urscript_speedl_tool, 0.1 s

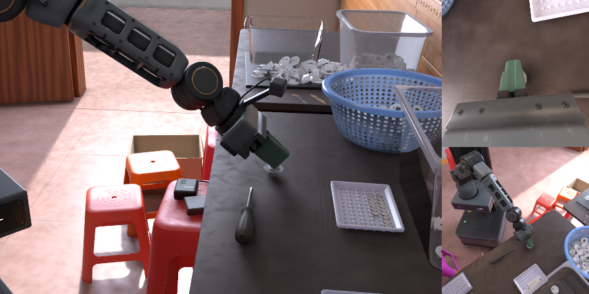R 107 427 899, 75 65 -5, -8 2 -100, 0. Camera 463, 1 42 91, 100 -2 0

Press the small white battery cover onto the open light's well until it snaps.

speedl(in_tool([-0.022, -0.001, 0.016, 0.00, 0.00, 0.00]), a=5)
rq_move(255)
